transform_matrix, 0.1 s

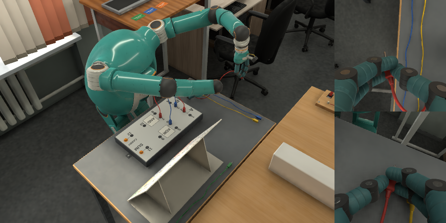R 309 158 18, -78 16 -61, -9 93 35, 0, tips 0 -10 144, 12 3 144, -12 11 146. L 568 248 185, 11 6 -99, -17 -98 -8, 0, tips 0 9 145, 12 1 143, -12 -12 147. Base. Camera 951 -895 1109, -43 56 -71, 82 56 -5
right matrix: -0.624 -0.087 -0.776 0.309 -0.323 0.933 0.156 0.158 0.711 0.348 -0.611 0.018; gripper: 0.000; thumb: 0.000 -0.010 0.144; index: 0.012 0.003 0.144; middle: -0.012 0.011 0.146
left matrix: 0.980 -0.169 0.107 0.568 -0.177 -0.982 0.063 0.248 0.095 -0.081 -0.992 0.185; gripper: 0.000; thumb: 0.000 0.009 0.145; index: 0.012 0.001 0.143; middle: -0.012 -0.012 0.147
base: 0.000 0.000 0.000

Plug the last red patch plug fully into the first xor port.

right matrix: -0.646 -0.107 -0.756 0.310 -0.329 0.933 0.149 0.158 0.689 0.345 -0.637 0.035; thumb: 0.000 0.016 0.129; index: 0.012 -0.013 0.135; middle: -0.012 -0.012 0.135
left matrix: 0.980 -0.169 0.108 0.568 -0.177 -0.982 0.063 0.249 0.095 -0.081 -0.992 0.186; thumb: 0.000 -0.002 0.141; index: 0.012 0.002 0.142; middle: -0.012 0.005 0.140
